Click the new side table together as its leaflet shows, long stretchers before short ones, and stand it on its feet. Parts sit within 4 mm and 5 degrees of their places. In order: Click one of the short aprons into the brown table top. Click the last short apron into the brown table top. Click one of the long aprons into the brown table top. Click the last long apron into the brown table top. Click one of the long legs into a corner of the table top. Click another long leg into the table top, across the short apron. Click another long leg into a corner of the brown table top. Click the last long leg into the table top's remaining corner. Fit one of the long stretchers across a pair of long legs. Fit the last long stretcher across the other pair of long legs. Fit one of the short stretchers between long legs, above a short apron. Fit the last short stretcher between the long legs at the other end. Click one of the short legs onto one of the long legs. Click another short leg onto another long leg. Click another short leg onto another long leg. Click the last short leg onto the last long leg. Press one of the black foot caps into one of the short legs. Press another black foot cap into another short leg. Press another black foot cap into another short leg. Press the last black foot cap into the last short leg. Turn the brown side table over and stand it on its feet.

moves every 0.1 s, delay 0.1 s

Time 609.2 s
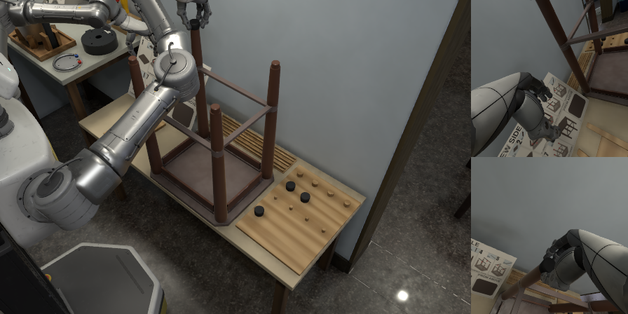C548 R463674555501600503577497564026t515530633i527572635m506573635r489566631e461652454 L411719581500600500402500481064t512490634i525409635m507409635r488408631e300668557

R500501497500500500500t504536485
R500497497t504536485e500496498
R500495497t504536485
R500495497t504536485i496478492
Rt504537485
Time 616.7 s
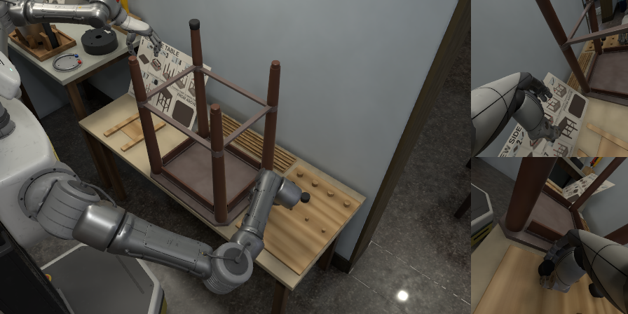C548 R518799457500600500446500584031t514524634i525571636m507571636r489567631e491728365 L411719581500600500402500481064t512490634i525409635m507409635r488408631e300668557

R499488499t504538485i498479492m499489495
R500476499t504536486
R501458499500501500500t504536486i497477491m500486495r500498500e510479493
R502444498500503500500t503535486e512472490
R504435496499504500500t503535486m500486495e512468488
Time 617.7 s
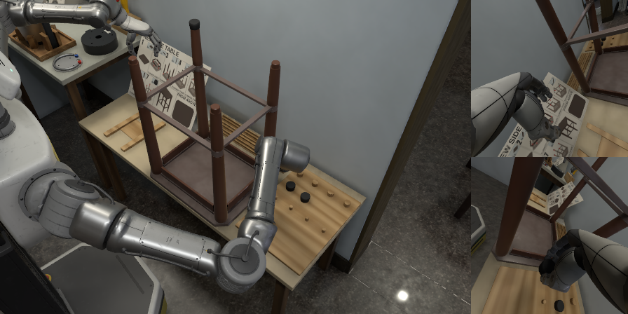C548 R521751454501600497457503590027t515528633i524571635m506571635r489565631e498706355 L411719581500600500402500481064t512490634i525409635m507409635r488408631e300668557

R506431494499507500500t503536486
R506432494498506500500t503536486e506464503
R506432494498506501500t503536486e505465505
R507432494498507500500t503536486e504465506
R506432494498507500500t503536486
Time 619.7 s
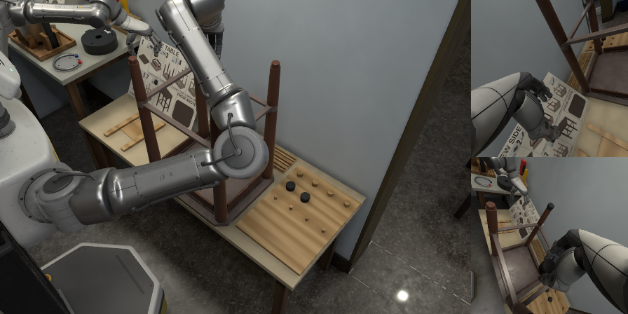C548 R474658478496599485512515598027t515528633i524571635m506571635r489565631e500650386 L411719581500600500402500481064t512490634i525409635m507409635r488408631e300668557

R440505532500507500500t501536486e485485544
R441505531499507500500t501536486
R441504531499506500500t501536486
R442504531500506500500t501536486
R444504530500506501500t501536486
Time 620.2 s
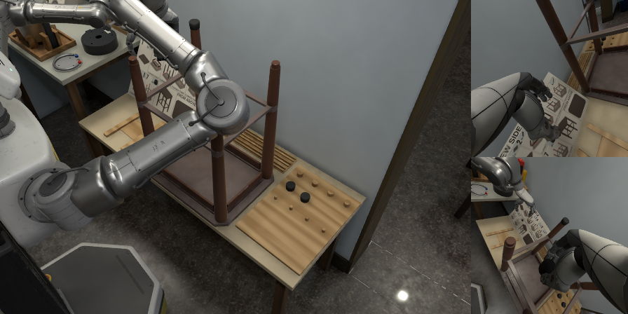C548 R443661496495598483524518596027t515528633i524571635m506571635r489565631e491641411 L411719581500600500402500481064t512490634i525409635m507409635r488408631e300668557

R449504527499506501500t501535486
R460506520500505500500t501535486
R473508513500504500500t501536487
R486509506t501536487
R496508501t500536486
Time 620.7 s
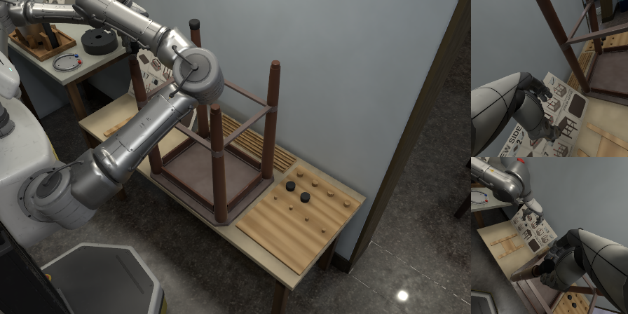C548 R422665509493598482532519593027t515528634i524571635m506571635r489565631e477636431 L411719581500600500402500481064t512490634i525409635m507409635r488408631e300668557

R500505498t500536486i498477492
Rt500536486
Rt500536486
Rt500536486
Rt500536486
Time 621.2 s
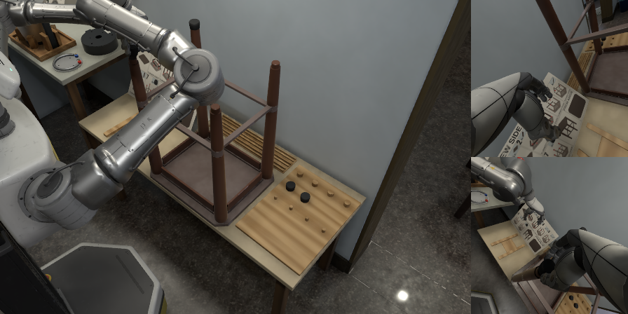C548 R421667509492598482532519593027t515528634i525571635m506571635r489565631e477637432 L411719581500600500402500481064t512490634i525409635m507409635r488408631e300668557

R500503498501500500500t500536486
R500506498t500536486
R500505497t500536486
R499502496t500536486
R498501495t500536486
R498501495502500500500t500536486
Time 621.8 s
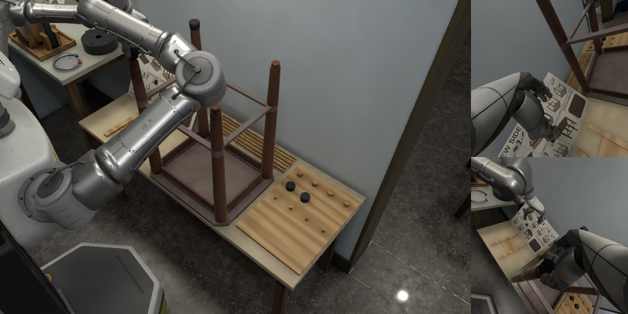C548 R421669508493598483532518593027t515528634i525571635m507571635r489565631e478639431 L411719581500600500402500481064t512490634i525409635m507409635r488408631e300668557

R499501496505500499500t500536486
R499502495508499497500t500535486
R499503495510500496500t500535486
R499505495511500497500t500535486
R499508496508500498500t499535486
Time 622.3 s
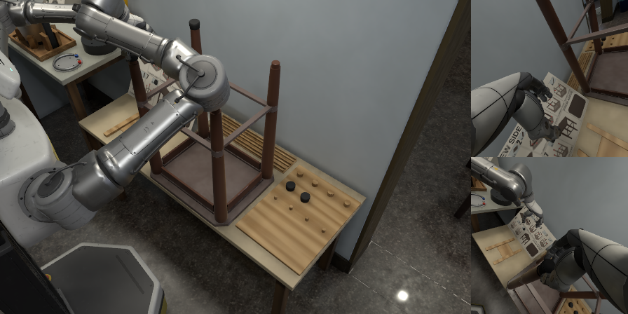C548 R421670507496600494533507594027t515528634i525571636m507571635r489565631e480640429 L411719581500600500402500481064t512490634i525409635m507409635r488408631e300668557

R499510497504500499500t499535486
R500510499t499535486
R500509499t499535486
R500510499500500500500t499535486
R500511499t504536486m500487496
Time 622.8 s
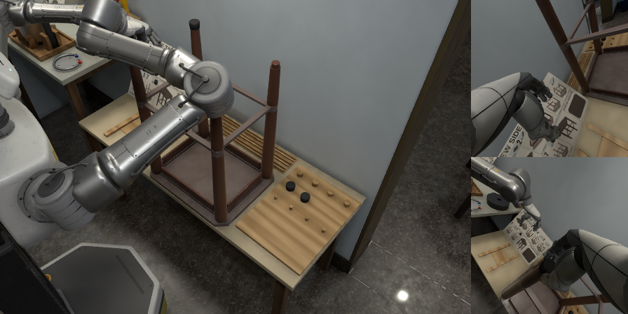C548 R421673507499600502533498594026t515528633i525571635m506571635r489565631e482643428 L411718581500600500402500481064t512490634i525409635m507409635r488408631e300668557

Rt504536486
Rt504536486
Rt504536486
Rt504536486
R500509498t504536486
R500504498499500500500t504536486
R500499498500500500500t504536486
R499497498t504536486m499487495
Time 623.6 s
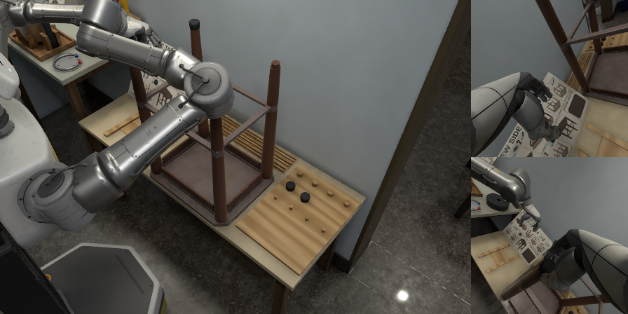C548 R421673507499600503533498594027t515529633i525571636m507572636r489565631e483643428 L411719581500600500402500481064t512490634i525409635m507409635r488408631e300668557

R499495498t504536486
Rt504536486
Rt504536486
Rt504536486
Rt504536486
Rt503528491i498482494m500490496
R500497498t501510498i499494499m500496499
R500498498t500499500i500501500m500501500
Rr500501500
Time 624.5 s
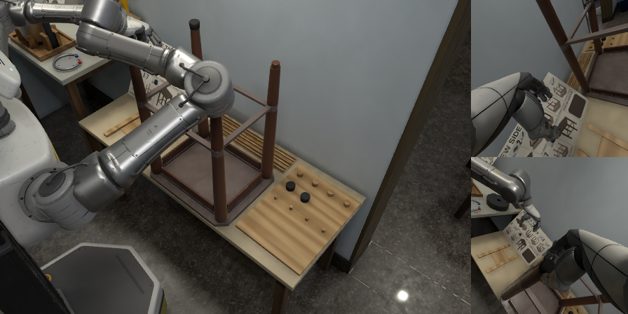C548 R421673507499600503533498594028t515528634i525572636m506572636r489565631e482642427 L411719581500600500402500481064t512490634i525409635m507409635r488408631e300668557

R499495498m500501500r500502500
R500486498t500500499i500500499r500502500
R503477498t500498499i500502499m500502499r500504500
R517472494t499494500i499507500m500506499r500508500
R535473490t499492500i500509500m500508499r500514500
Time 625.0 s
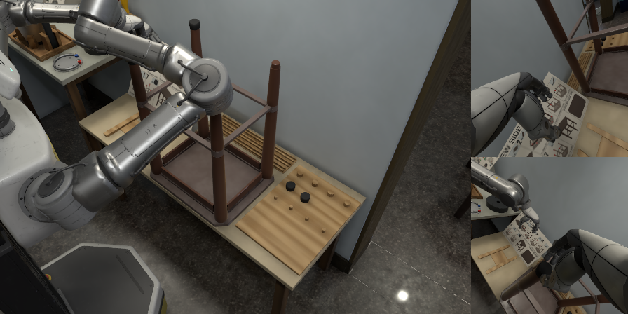C548 R421667507499600503533498594032t515526633i525574635m506574636r489567631e482640427 L411719581500600500402500481064t512490634i525409635m507409635r488408631e300668557

R552482486500501500500t499491501i500510500m500509500r500516500
R563491483t499495501i500506500e525510460
R567496483500502500500e524513458
R566496483
R566496483
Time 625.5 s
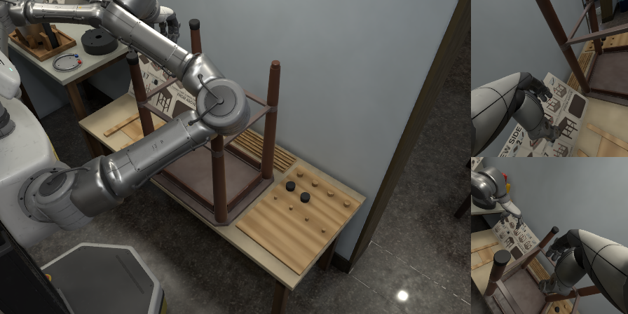C548 R448659500498600503534498594053t513516634i525586635m506585635r489586631e492642408 L411719581500600500402500481064t512490634i525409635m507409635r488408631e300668557

R566495483500501499500
R566496483499502499500
R566496483
R566496483
R567496482500502499500
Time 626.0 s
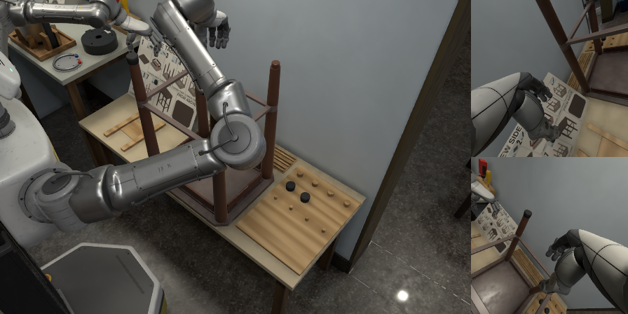C548 R483657491499600502536499593053t513516634i525586636m506585635r489586631e499648390 L411719581500600500402500481064t512490634i525409635m507409635r488408631e300668557

R567496482
R567496483e502503488
R566496483500501499500
R566497483500502499500
R566503483
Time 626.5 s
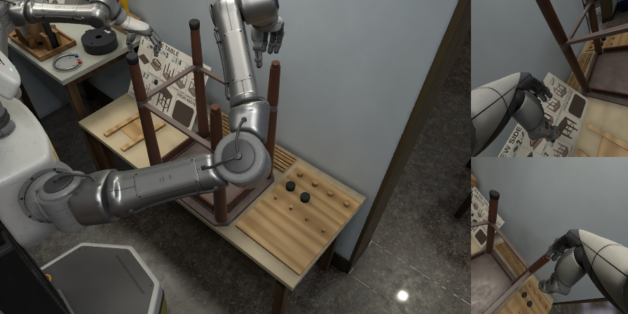C548 R519656482499600502537499593053t513516634i525586636m506585635r489586631e500651382 L411719581500600500402500481064t512490634i525409635m507409635r488408631e300668557

R564511484500502499500
R560523485
R553536487500502498500
R540549490500502498500
R528559493500502499500e506528493
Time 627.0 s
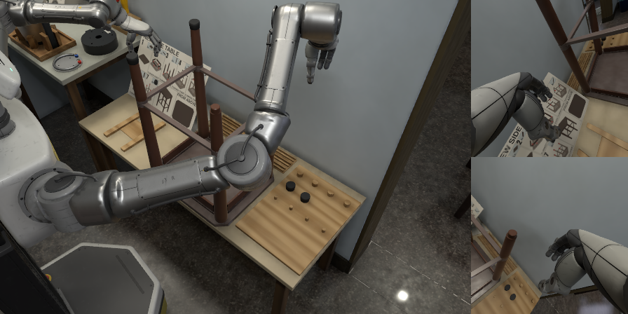C548 R552665474499600502540499592053t513516634i525586636m506585635r489586631e501656384 L411719581500600500402500481064t512490634i525409635m507409635r488408631e300668557

R516565495500502499500
R507567497500502499500
R501568499
R500568499500501500500
R499569499500501500500e501534493
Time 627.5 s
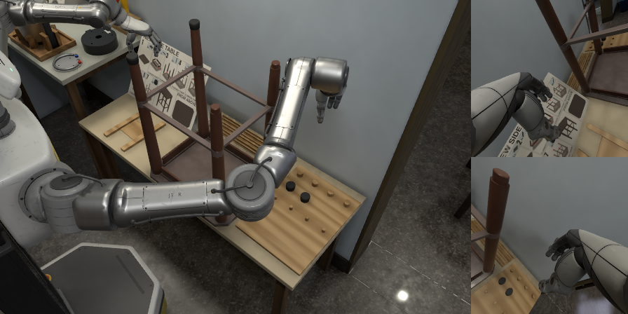C548 R560699472500600501543499590053t513516634i525586636m506585635r489586631e504673377 L411719581500600500402500481064t512490634i525409635m507409635r488408631e300668557

R499569499500501500500e500533496
R499568500500501500500e497534497
R498568500500501499500e497534500
R499567499500501499500
R499568499500502500500
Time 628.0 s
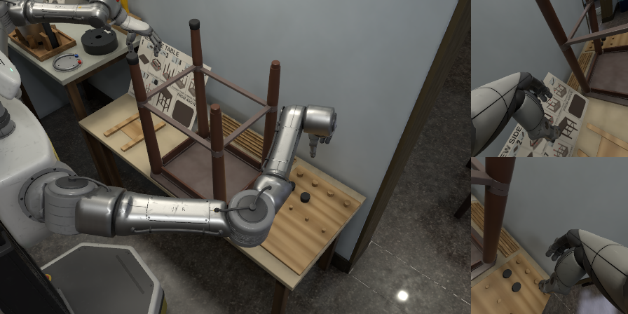C548 R560736472500600500544500590053t513516634i525586636m506585635r489586631e503690374 L411719581500600500402500481064t512490634i525409635m507409635r488408631e300668557

R499568499
R499568499
R499565499500501499500
R499560499e490529515
R500548499e491522515
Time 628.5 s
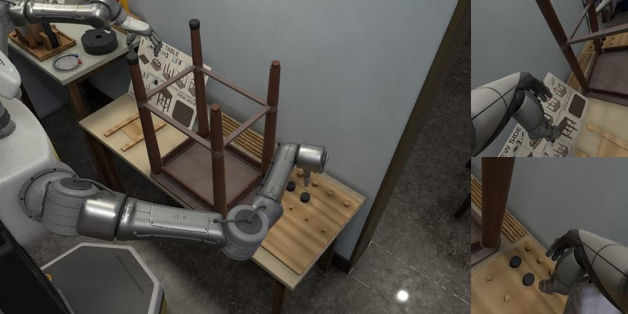C548 R560772472499600500546501589053t513516634i525586636m506585635r489586631e499709377 L411719581500600500402500481064t512490634i525409635m507409635r488408631e300668557

R500535499
R500522500
R499512499500501499500
R499504499
hold
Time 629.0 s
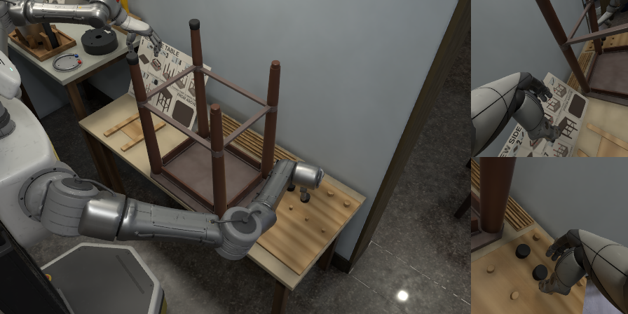C548 R560790472500600500547500588053t513516634i525586636m506585635r489586631e496717382 L411719581500600500402500481064t512490634i525409635m507409635r488408631e300668557

R500499499
hold
R499500499t501503500i500498500m501498500r500498500
R499507500t501506500i500495500m501495500r500495500
R499515500t501506500i500495500m500495500
R499518500t501505500i500495500m500495500r500495500
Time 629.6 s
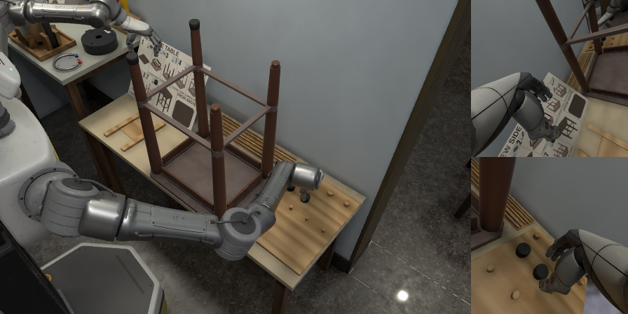C548 R560791472500600500547500588048t513519634i525583636m507583635r489584631e496718383 L411719581500600500402500481064t512490634i525409635m507409635r488408631e300668557

R499515500501500500500t501504500i500495500m500495500r500495500
R499510500t501504500i500495500m500495500r500495500
R499506499t501504500i500495500m500495500r500495500
Rt501504500i500495500m500495500r500495500
R499500499t501504500i500494500m500495500r500495500
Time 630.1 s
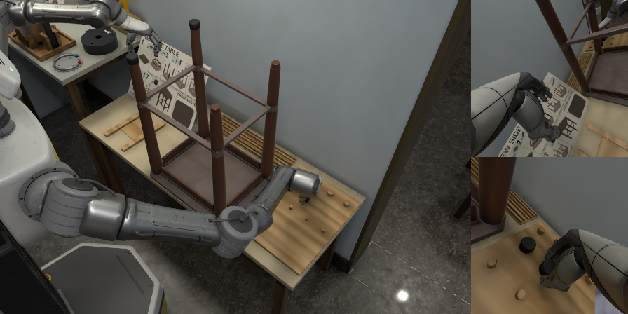C548 R560799472500600500547500588033t514526634i525575636m507575635r489576631e494722386 L411719581500600500402500481064t512490634i525409635m507409635r488408631e300668557

Rt500501500i500499500m500499500r500494500
Rt501516496i499493498m500496498
Rt503531490i498485495m500492497
Rt504539484i498479492m499489495
R499498499t503533487i498481493m499489496
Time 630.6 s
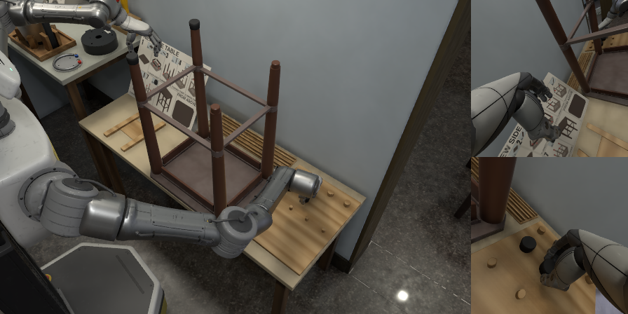C548 R560799472500600500547500588028t515529634i525572636m507573635r489568631e494722386 L411719581500600500402500481064t512490634i525409635m507409635r488408631e300668557

R499488499t502526491i498483495r500498500
R500476499t502525492
R500458499t502526492
R499444499501500500500t502526492e512473483
R499435499t502528490i498482494
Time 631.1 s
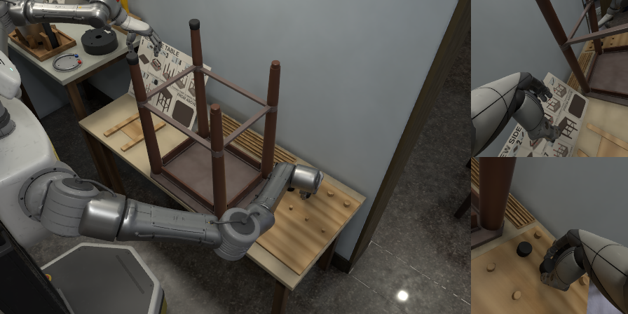C548 R560790472500600500547500588027t515530634i525572636m506573635r489566631e496718382 L411719581500600500402500481064t512490634i525409635m507409635r488408631e300668557

R499433499502499500500t503532488i497481494m501488496
R500431499t503536486i497479493m501487496
R500431498502499500500t504537484i497477492m500486495
R499430499502499500500t504537485
R499431499502499500500t503536485e506466496
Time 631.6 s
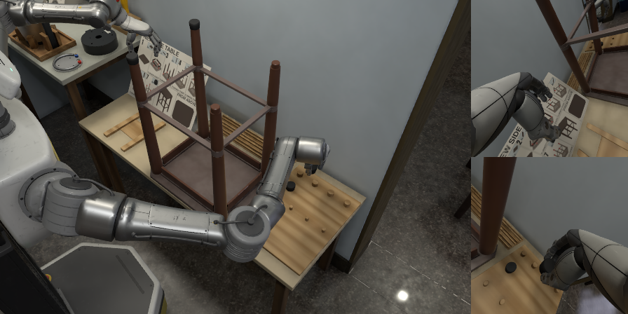C548 R560755472502600504546496589027t515530634i525572636m507573636r489566631e501702373 L411719581500600500402500481064t512490634i525409635m507409635r488408631e300668557

R499431499502499500500t503536485
R499431499502499500500t503536485
R499431499502499500500t503536485
R500431498502499499500t503536485
R500431499502499499500t503536485
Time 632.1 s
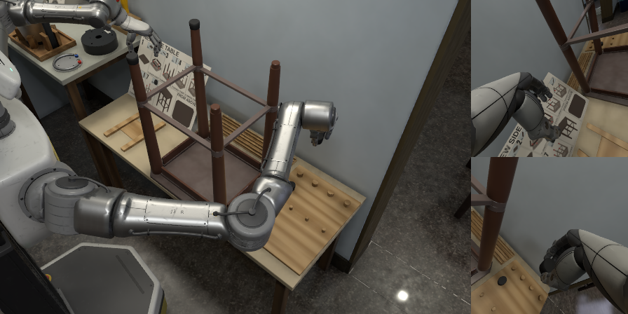C548 R560719472503600507545492589027t515530634i525572636m506573636r489566631e504685370 L411719581500600500402500481064t512490634i525409635m507409635r488408631e300668557

R500431499502499499500t502529489i497481493m500488495e499467508
R499431499502499500500t501525491i498483494m500489496
R499432498502500500500t501526491
R497433500502500499500t501526491i498484495
R492435504503499499500t501527491
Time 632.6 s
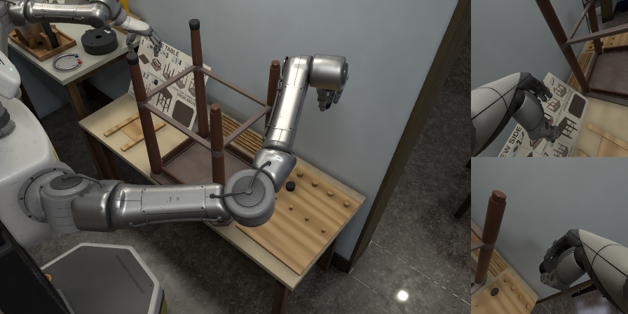C548 R560683472504599511543488589027t515529634i526572635m506573635r489566631e503668374 L411719581500600500402500481064t512490634i525409635m507409635r488408631e300668557

R479443514503499499500t501526491
R466457523503499498500t501526491
R455478533503499498500t501526491e497491512
R450498537t502530489i498481494m500488496
R450508536502499499500t502534487i498479493m500487495
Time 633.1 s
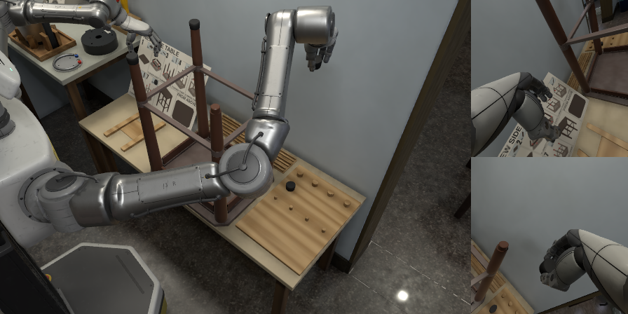C548 R547658482506598516541482589027t515529634i525572635m506573635r489566631e502657381 L411719581500600500402500481064t512490634i525409635m507409635r488408631e300668557

R454512533502499500500t503537485i497477492m500486495
R464514525502499500500t503537485
R475513516t503537485
R487511507t503537485
R496509501t503537485
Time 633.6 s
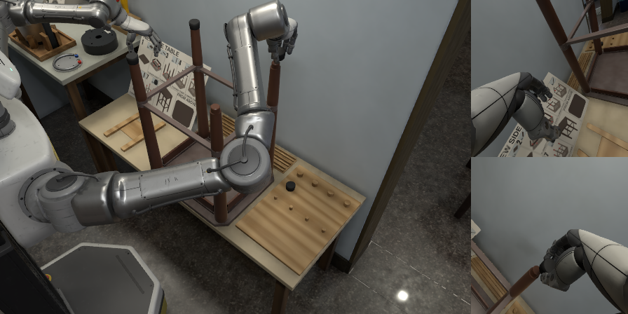C548 R527664498508598519540480589027t515530634i525572635m507573635r489566631e502661387 L411719581500600500402500481064t512490634i525409635m507409635r488408631e300668557

R500505498t502530489i497481494m499488496
Rt501526491i498484495m499489496
R500499499501500500500t501526491m500489496
Rt501526491
Rt501526492
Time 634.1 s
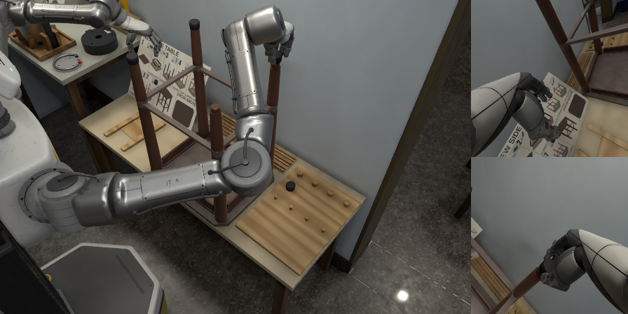C548 R526667499507598519540479589027t515529634i526572635m506573636r489566631e502662387 L411719581500600500402500481064t512490634i525409635m507409635r488408631e300668557

Rt501526492
R499503499t501526491
R499506499501500499500t501526491
R500505500t501526491
R501502501t501526491
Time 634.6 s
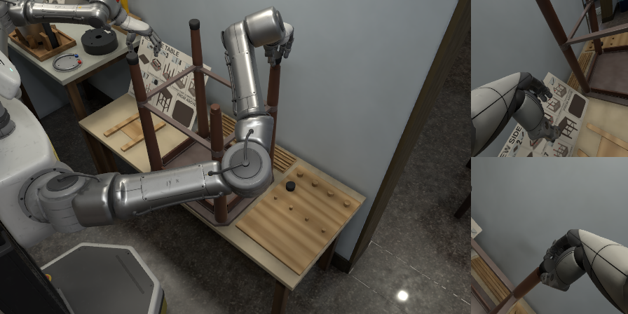C548 R526668499508598520540478589027t515529634i526572635m507573636r489566631e503664387 L411719581500600500402500481064t512490634i525409635m507409635r488408631e300668557

R501501502t501526491
R500501502499500501500t501526492
R500502501495500502500t501526491
R501503502492500504500t502530490i497482494m500488496
R501505503490500504500t502534487i497479493m499487495
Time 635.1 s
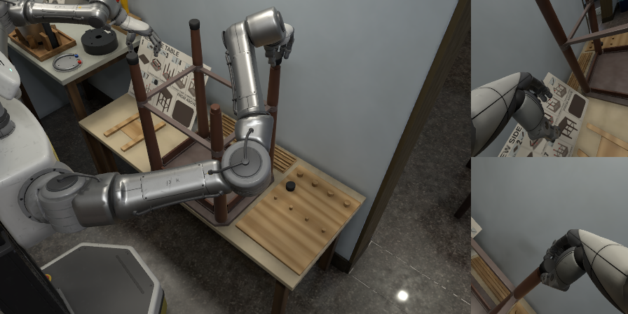C548 R526669500507598518541481589027t515529634i526572635m507573635r489566631e502663389 L411718581500600500402500481064t512490634i525409635m507409635r488408631e300668557

R501507502489500504500t503537485i496477492m499486495
R501510501492500503500t503537485
R500509500496500502500t503537485
R500509498t503537485
R500508498t503537485
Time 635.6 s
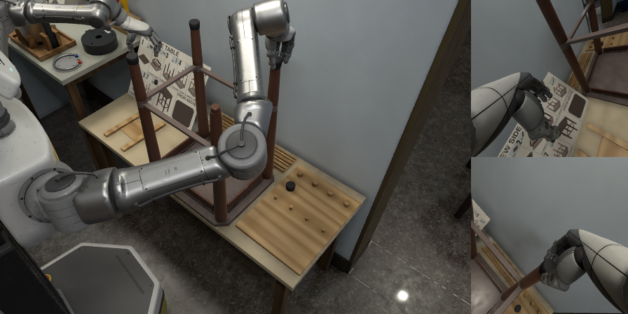C548 R526673501500600503541497591027t515529634i524572635m506572635r489566631e500660397 L411719581500600500402500481064t512490634i525409635m507409635r488408631e300668557

R501510499t503537485e501503500
R501511499t503537485
Rt502537485
R501510499t504538484i498478492m500488495
Rt504538484
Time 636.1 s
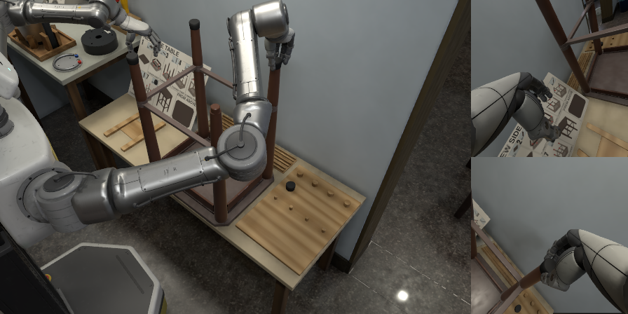C548 R526674501500600503541497591027t515530634i524572635m506573635r489566631e501660396 L411719581500600500402500481064t512490634i525409635m507409635r488408631e300668557

Rt504538484
R501509499t504537484m500487496
R500504499t504537484
R500499499500500500500t504537485
R500496499t504537485
R499495498t504537484
R499495498t504537484
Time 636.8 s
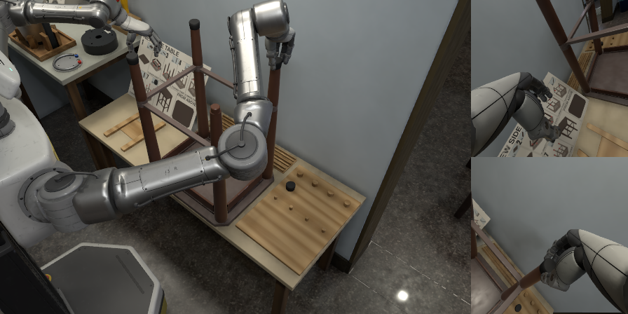C548 R526673501500600503541497591027t515530634i525572635m506573635r489566631e500659396 L411719581500600500402500481064t512490634i525409635m507409635r488408631e300668557

Rt504537484
R499495499t504537484
Rt504537484
Rt503529490i498483495m500490497
R499497498t501510498i499494499m500496499
R499498498t500499500i500501500m500500499
R499497498m500501500r500501500
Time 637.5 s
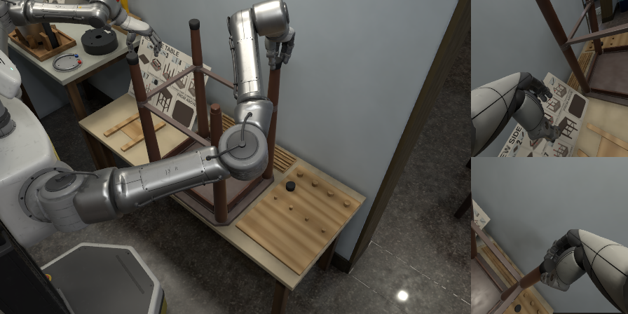C548 R526673501500600503541497591029t515529634i525573636m505574636r489566631e501659396 L411719581500600500402500481064t512490634i525409635m507409635r488408631e300668557

R500495499r500502500
R500486499t500500499i500500499m500501500r500502500
R502478497t500498499i500503499m500503499r500504500
R512471488t499494500i500507500m500506500r500508500
R524470479t499491501i500509501m501508500r500512500
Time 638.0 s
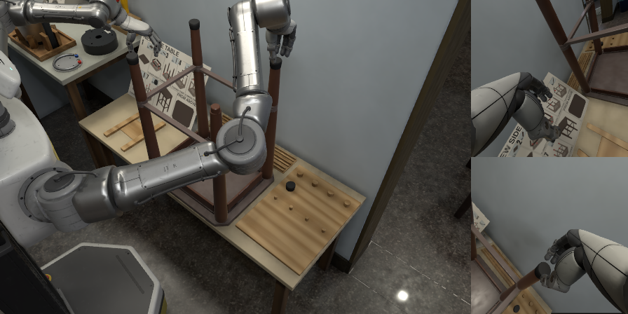C548 R527666500500600503541497591034t515526633i525576635m505577635r489570631e500657397 L411719581500600500402500481064t512490634i525409635m507409635r488408631e300668557

R539476468500499500500t498491501i500509501m501509500r500513500
R548485462t499494500i500505500m501505500r500510500
R552496459500499500500
R550506460499499499500t500499500e501498493
R539527469499499499500
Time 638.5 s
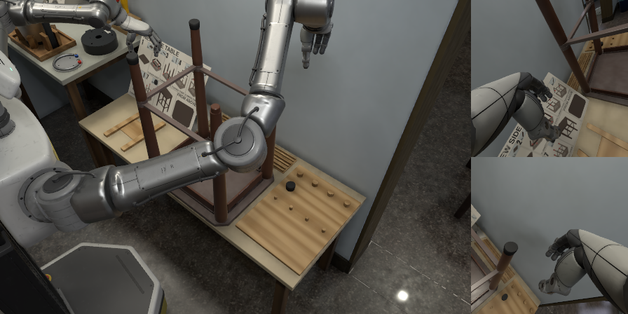C548 R549658482500600503539497592054t513516634i525586636m507586636r489586631e499652394 L411719581500600500402500481064t512490634i525409635m507409635r488408631e300668557

R525546480499499499500
R511560491
R500565500500499500500
R494566504500499500500e506536485
R491565505500498500500e504534488
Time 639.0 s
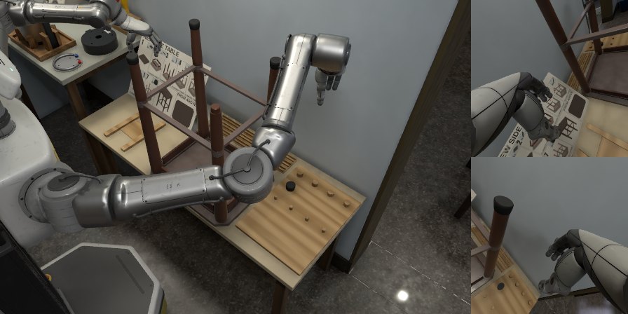C548 R558686476500600502537498593054t513516634i525586636m507586636r489586631e503665384 L411719581500600500402500481064t512490634i525409635m507409635r488408631e300668557

R491565504e503533491
R493566504500499501500
R493565505
R492566505500499500500
R492566505
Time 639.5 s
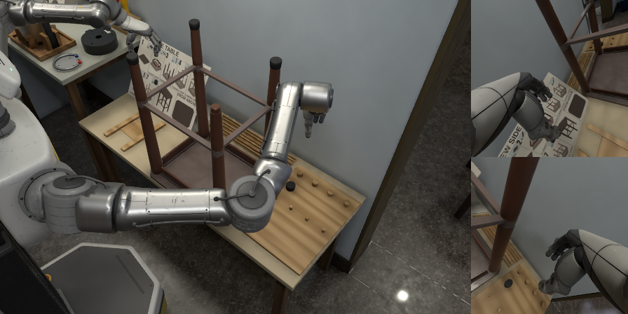C548 R554721479500600501536499593054t513516634i525586636m507586636r489586631e504682379 L411719581500600500402500481064t512490634i525409635m507409635r488408631e300668557

R493565504500499500500
R492565505500498500500e495532507
R493565505e494531509
R492565505500499500500
R493565504500499500500
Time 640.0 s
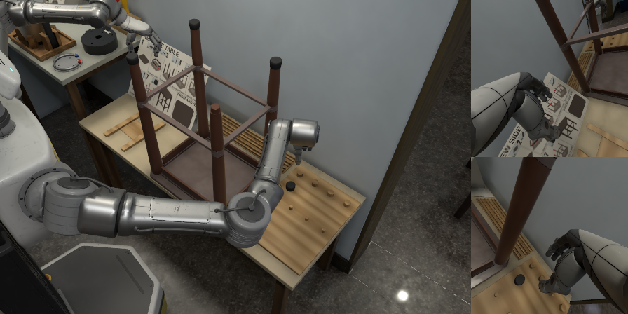C548 R551756482500600500533500594054t513516634i525586636m507586636r489586631e502700380 L411719581500600500402500481064t512490634i525409635m507409635r488408631e300668557

R493561504
R494556504500499499500
R496544502
R498533501
R500520500
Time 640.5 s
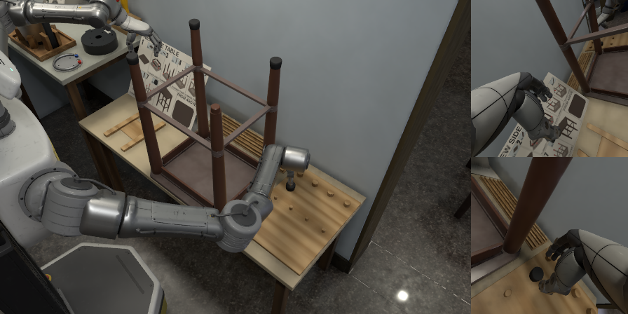C548 R548785485500600500532500595054t513516634i525586636m507586636r489586631e497716387 L411719581500600500402500481064t512490634i525409635m507409635r488408631e300668557

R499512499
hold
hold
hold
R499508500t501504500i500496500m500496500r500496500
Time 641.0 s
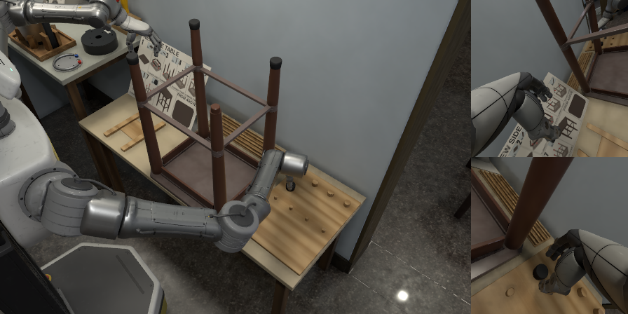C548 R548790485500600500532500595054t513516634i525586636m507586636r489586631e495719388 L411719581500600500402500481064t512490634i525409635m507409635r488408631e300668557

R499516500t501505500i500495500m500494500r500495500
R499518500t501505500i500495500m500494500r500495500
R500514499t501504500i500494500m500494500r500495500
R499510499t501504500i500494500m500494500r500495500
R499507499t501504500i500494500m500494500r500495500
